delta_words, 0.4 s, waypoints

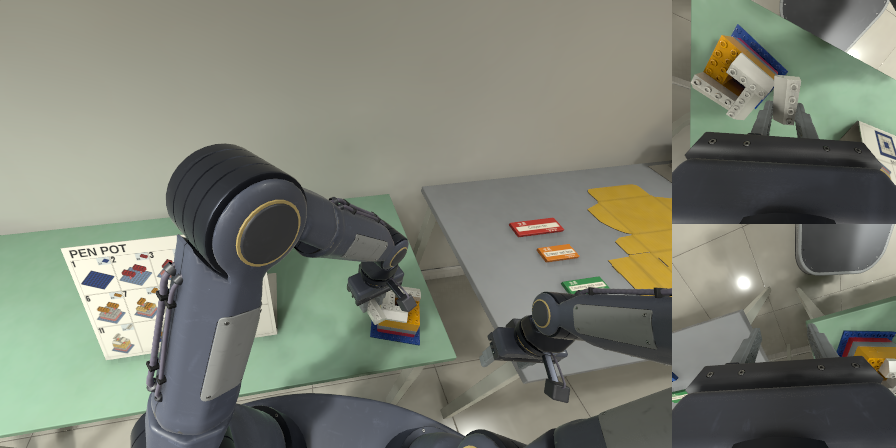R 352 645 192, 0 100 0, -100 0 6, 66. L 82 625 316, 0 100 0, -89 0 -45, 31. Base. Camera 759, 0 74 67, 100 0 0

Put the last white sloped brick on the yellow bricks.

R left 1 tipaway 0 L right 90 up 5 away 10 cw 29 close 31 B500500500
